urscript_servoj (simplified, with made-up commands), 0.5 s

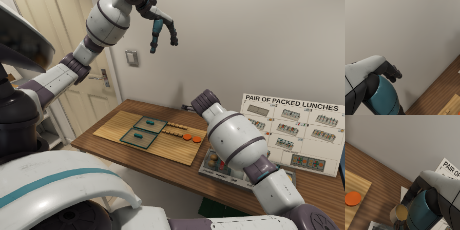R joints 77 35 -62 114 30 -92 56, 716 -66 138, 5 -11 -99, 100 8 4, 22, tips 21 29 153, 23 86 155, 9 56 79. L joints 101 45 -42 106 62 -108 43, 720 240 487, 0 0 -100, -100 0 0, 119, tips 22 14 152, 30 -130 154, 6 -130 154. Torso joints 500. Base. Camera 88 -388 716, 59 57 -57, 66 -75 -6
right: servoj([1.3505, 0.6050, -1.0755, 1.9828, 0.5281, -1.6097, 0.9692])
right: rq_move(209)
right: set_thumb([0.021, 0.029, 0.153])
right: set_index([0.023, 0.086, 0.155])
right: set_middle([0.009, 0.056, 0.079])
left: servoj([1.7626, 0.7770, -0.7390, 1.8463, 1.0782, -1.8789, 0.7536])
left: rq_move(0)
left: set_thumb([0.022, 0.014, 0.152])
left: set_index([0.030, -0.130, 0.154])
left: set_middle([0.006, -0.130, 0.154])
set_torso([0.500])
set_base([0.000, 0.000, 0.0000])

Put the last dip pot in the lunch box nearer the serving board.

right: servoj([1.2888, 0.9059, -1.0049, 2.0643, 0.8070, -1.2526, 0.5536])
right: rq_move(241)
right: set_thumb([0.022, 0.038, 0.151])
right: set_index([0.024, 0.079, 0.153])
left: servoj([1.7632, 0.7764, -0.7401, 1.8458, 1.0774, -1.8799, 0.7534])
set_base([0.000, 0.000, -0.0003])
